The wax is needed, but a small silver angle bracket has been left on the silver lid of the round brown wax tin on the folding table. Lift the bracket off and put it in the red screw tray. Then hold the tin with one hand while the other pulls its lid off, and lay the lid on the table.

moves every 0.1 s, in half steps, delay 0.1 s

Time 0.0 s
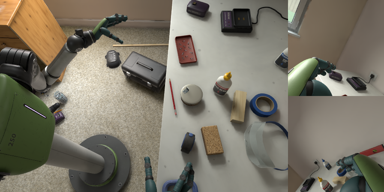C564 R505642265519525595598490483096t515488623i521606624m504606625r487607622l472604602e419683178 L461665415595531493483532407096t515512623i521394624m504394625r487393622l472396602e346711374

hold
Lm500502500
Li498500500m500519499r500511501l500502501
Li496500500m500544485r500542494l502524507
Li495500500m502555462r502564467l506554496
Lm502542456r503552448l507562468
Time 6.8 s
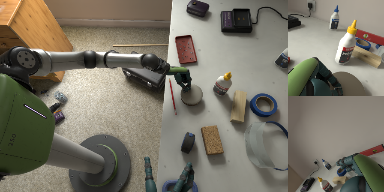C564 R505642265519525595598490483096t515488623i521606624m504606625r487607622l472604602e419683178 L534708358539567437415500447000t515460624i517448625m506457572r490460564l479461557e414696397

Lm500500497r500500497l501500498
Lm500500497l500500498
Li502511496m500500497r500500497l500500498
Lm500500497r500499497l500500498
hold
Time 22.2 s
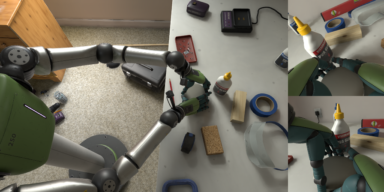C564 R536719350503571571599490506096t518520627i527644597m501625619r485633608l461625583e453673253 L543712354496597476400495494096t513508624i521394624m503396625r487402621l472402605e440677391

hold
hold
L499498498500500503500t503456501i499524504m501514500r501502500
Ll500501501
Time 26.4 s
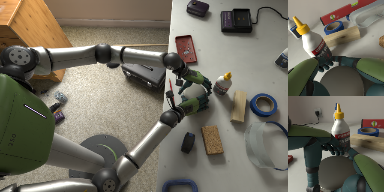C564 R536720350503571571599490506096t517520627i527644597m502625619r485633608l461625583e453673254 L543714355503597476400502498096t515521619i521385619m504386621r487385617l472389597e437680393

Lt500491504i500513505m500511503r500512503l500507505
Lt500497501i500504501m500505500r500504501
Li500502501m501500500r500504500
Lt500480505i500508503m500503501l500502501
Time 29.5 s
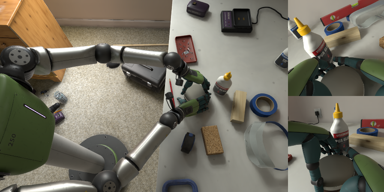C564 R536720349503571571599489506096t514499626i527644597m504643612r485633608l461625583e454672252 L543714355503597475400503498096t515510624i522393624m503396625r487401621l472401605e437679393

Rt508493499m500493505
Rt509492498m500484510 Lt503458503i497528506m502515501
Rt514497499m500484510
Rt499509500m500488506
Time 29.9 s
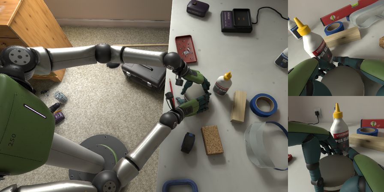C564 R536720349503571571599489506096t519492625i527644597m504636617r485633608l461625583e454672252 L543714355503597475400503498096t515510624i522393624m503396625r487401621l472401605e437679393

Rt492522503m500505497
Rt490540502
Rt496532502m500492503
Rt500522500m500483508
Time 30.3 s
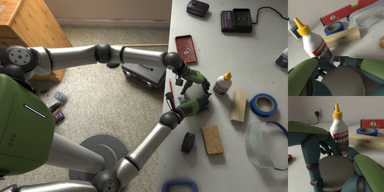C564 R536720349503571571599489506096t515512627i527644597m504634618r485633608l461625583e454672252 L543714355503597475400503498096t515511623i521394624m504397626r487401621l472401605e437679393

Rt503507500
Rt502498500m500483507
Rt501495500m500483507
Rt501496500m500483506 L500506500
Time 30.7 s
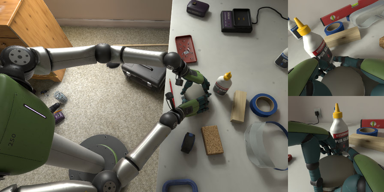C564 R536720349503571571599489506096t515521627i527644597m504627621r485633608l461625583e454672252 L543714355503597475400503498096t515511623i521394624m504397626r487401621l472401605e437679393

Rt501498500m500482505
Rt502498500m501482505
Rt502498500m501482505 Li498524504m501512500
Rt502498499
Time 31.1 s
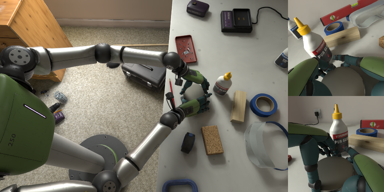C564 R536720349504571571599489506096t516515627i527644597m503619623r485633608l461625583e454672252 L542714355503597475400503498096t515513623i521395625m504398626r487401621l472401605e436680393

Rt502498499m501482504
Rt496499499
Rt502494499m501491502
Rt501493499m500499500
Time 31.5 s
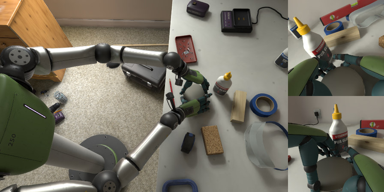C564 R537720348504571570599489506096t516513626i527644597m504618624r485633608l461625583e455672252 L542714355502597476400502499096t515513623i521396625m504398626r487401621l472401605e436679393

Rt501497500m500501499
Rt501518502
Rt502525501m500487503 L503504500
Rt500524500m500484505
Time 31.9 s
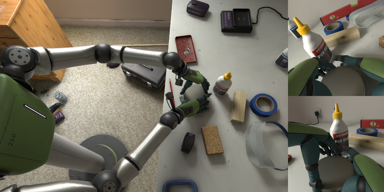C564 R536720349503571571599489506096t518517627i527644597m503623621r485633608l461625583e454672252 L542714355503597476400502498096t515512623i521395624m504398626r487401621l472401605e437679393

Rt500519498
Rt504517498
Rt504517499
Rt502516499m502482505
Rt502516499
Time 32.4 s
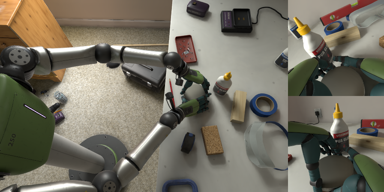C564 R536720349503571570599489506096t519521627i527644597m503623621r485633608l461625583e454672252 L543714355502597476400502498096t515512623i521395624m504397626r487401621l472401605e437679393

Rt504516499
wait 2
L502502499501498502500
L502500499500498506500
L502496499499500508500
L502494499499500508500
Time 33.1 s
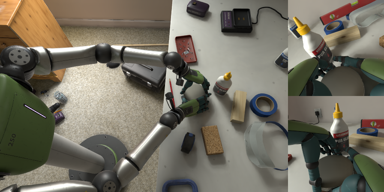C564 R536720349503571570599489506096t520521627i527644597m504623621r485633608l461625583e454672251 L543714355501597476400500498096t514511623i521395624m504397626r487401621l472401605e437679392

L502494499501498507500t505456503m501514501
L502492499502498509500
L502490499501500510500
L502490499501500510500t507457503m500515501
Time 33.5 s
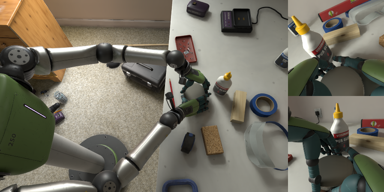C564 R536720349503571571599490506096t522521627i527644597m503622621r485633608l461625583e454672251 L542713355495597476400495498096t513510623i521394624m504397626r487401621l472401605e440677391

hold
hold
hold
L500496500499498496500t502458502m502515500
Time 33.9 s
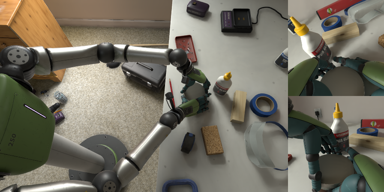C564 R536720349503571570599489506096t521521627i527644597m503622621r485633608l461625583e454672252 L542712355491597477400490499096t516510624i521394624m503397626r487401621l472401605e442675390

L500492500498498491500
L500486500499500487500t501459503i498525505
L500480506500500484500t501461503i498523505
L502474530501500486500t500467504i498521505m502513501
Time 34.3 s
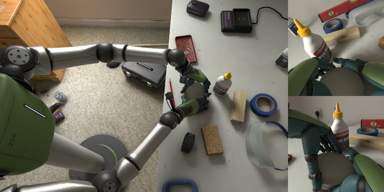C564 R536720349503571571599489506096t521521627i527644597m504622621r485633608l461625583e454672252 L542710355496597476400495498096t516510624i521394624m503397626r487401621l472401605e440676392

L507474560501500492500t500460503i498525505m503514501
L516484573502500496500t500458503m503515501
L525496571504498499500
L527502567507498499500t500459503
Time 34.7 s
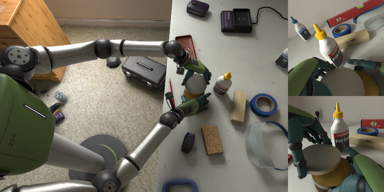C564 R536720349503571571599489506096t521521627i527644597m503622621r485633608l461625583e454672252 L544705365503597477400503498096t516510624i521394624m503397626r487401621l472401605e437675396

L528502563507500499500
L526504560507500499500
L523508551506500500500
L517520541506500500500
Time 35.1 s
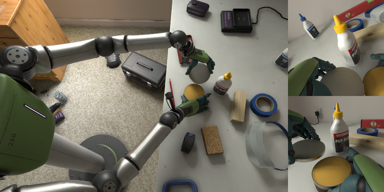C564 R536720349503571570599489506096t521521627i527644597m504622621r485633608l461625583e454672252 L550706379503598481400503498096t515510624i521394624m504397626r487401621l472401605e441670396

L511530528
L505536514
L502534506
L501532502502500499500
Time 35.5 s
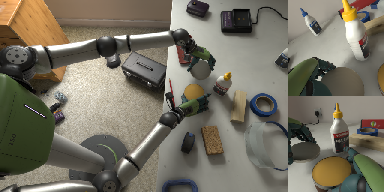C564 R536720349503571570599489506096t521521627i527644597m504622621r485633608l461625583e454672252 L553712386503599484400503498096t515510624i521394624m504397626r487401621l472401605e443669393

L500528500
L499522498
L500516500
L500508500
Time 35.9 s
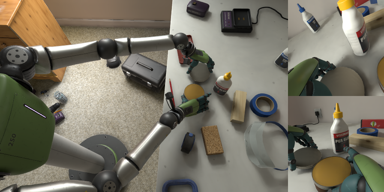C564 R536720349503571571599489506096t521521627i527644597m504622621r485633608l461625583e454672252 L553718386504599484400503498096t515510624i521394624m504397626r487401621l472401605e443671392

Lt500458503
hold
Li498525505
Rt505512499m501487504 Lt500469504i499519505m501512501
Rt502504500m500496502 Lt500490502i499506502m500504500
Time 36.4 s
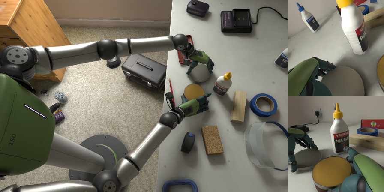C564 R536720349503571571599489506096t521521627i527644597m504622621r485633608l461625583e454672252 L553719386504599484400504498096t514510624i521394624m504397626r487401621l472401605e443671392

R503498500t499500500i500500499m500500499 Lt500501500i500499500m500499500r500499500
Rt498499500i500501498m500501499r500501499e507484502 Lt500501500r500498500l500499499
R503498500t500499500i500502497m500502498r500502498 Lt500501500i500498499m500498499r500497500l500498499
R503498497t501498500i500503496m500503498r500503497 Lt501500499i500496498m500497498r500497500l500497498
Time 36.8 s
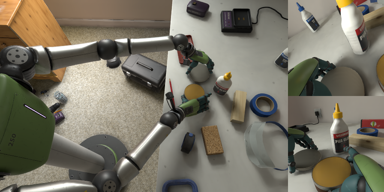C564 R536720349503571571599489506096t521519627i527644596m503623620r485634608l461625583e455671252 L553719386504599484400503498096t514514622i521393624m503396626r487400621l472401605e443671392

R503498500t498499499i498498502m500501497r501500499l502500500 Lt501504497i500494496m500494497r500493500l500494497
R504500499t496498497i496492508m501502495r502498498l505500500 Lt501512494i500487492m500489494r500487495l501490494
R503498500t496491497i496488511m501506492r502501496l506500500 L500498500t503512492i500485490m501490494
R502486493t496483497i497489509m501506491r502500497l505500500 L501488502t497506496i500488493r500491495
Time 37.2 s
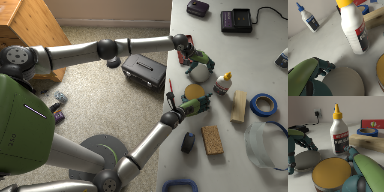C564 R537720349503571571599489506096t520517627i525642597m503625617r485634606l464625583e455670252 L553719386504599484400503498096t515519619i521390622m503389623r487392621l472395602e443671392

R499470490t497475498i498493505r501498499 L502474506t497500499i500496496r500494497l499494495
R499456480t496474496i499496503 L504458510t499498501i500503501
R498446473t499473491l501500500e515480450 L503448513t502499500
R499442459t499473485r500499500 L506444519l500499499
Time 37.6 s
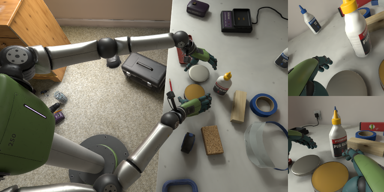C564 R537714347503571571599489506096t515493624i522631606m504631608r487632604l468625583e457669247 L554714387504599484400504498096t513524616i521380616m504383618r487382615l472386595e443669393

R496444450t500479486 L510442526
R496454450t500488490 L509450529
R497462457t500495495 L507458526
R499470469 L506468522
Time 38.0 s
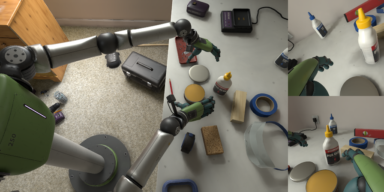C564 R536702337504571571599489506096t514466608i521630607m504631608r487631604l469625583e459665234 L555702392504599484400504498096t516524616i521382617m504383618r487382615l472385594e446663394

R499478474t500499499 L503474516
R499488487 L501488507
hold
R500500500
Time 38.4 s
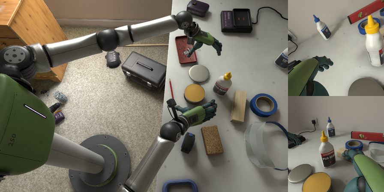C564 R536697332503571571599489506096t515464606i521630607m504631608r487631604l469625583e459663228 L556696396504599484400503498096t516524616i521383617m504383618r487382615l472385594e447659394

hold
hold
hold
hold
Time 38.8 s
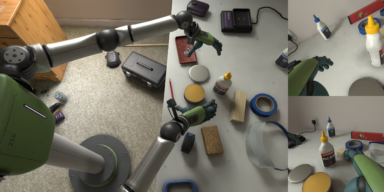C564 R536697332503571571599489506096t515464606i521630607m504631608r487631604l469625583e459663228 L556696396504599484400504498096t516524616i521383617m504383618r487382615l472385594e447659394

hold
hold
hold
hold
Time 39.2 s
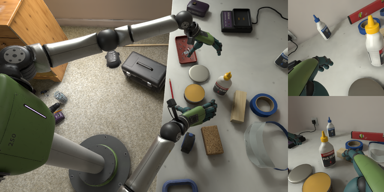C564 R536697332503571571599489506096t515464606i521630607m504631608r487631604l469625583e459663228 L556696396504599484400504498096t516524616i521383617m504383618r487382615l472385594e447659394

hold
hold
hold
hold
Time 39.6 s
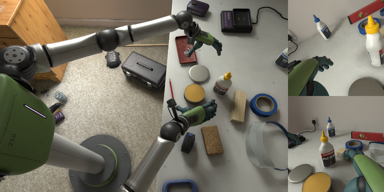C564 R536697332503571571599489506096t515464606i521630607m504631608r487631604l469625583e459663228 L556696396504599484400504498096t516524616i521383617m504383618r487382615l472385594e447659394

done
